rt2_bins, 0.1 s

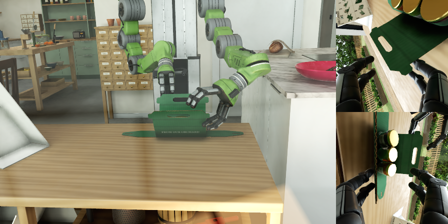R 554 27 123, 76 12 -64, 64 9 77, 81, tips 19 -48 146, 18 48 147, -18 48 147, -18 -50 146. L 749 156 115, 37 -75 -55, -24 50 -83, 81, tips 18 49 147, 18 -48 147, -18 -48 147, -18 48 147. Base. Camera 1745 180 419, -95 -12 -28, -12 99 -4

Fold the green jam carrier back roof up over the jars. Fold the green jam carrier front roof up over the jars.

0 136 127 133 127 127 124 92 128 128 128 128 128 128 128 128 128 128 128 128 121 127 132 127 127 116 97 128 128 128 128 128 128 128 128 128 128 128 128 128 128 128
